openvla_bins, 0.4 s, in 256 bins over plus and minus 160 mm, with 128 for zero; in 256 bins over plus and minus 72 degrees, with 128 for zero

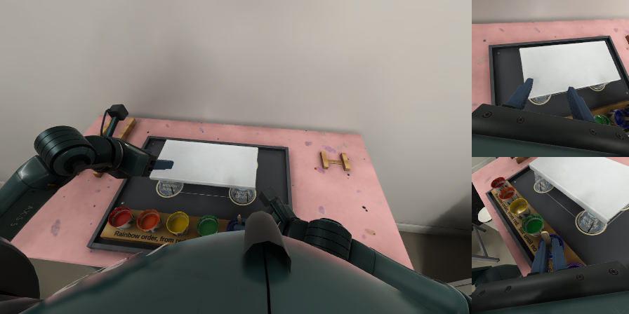R 15 161 477, -59 13 80, 58 -62 53, 8. L -199 5 517, 31 7 95, 87 37 -32, 64. Base. Head 6 50. Camera 554, 0 -64 -77

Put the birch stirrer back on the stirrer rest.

115 122 133 128 128 128 0 128 128 128 128 128 128 148 128 128 128 128 128
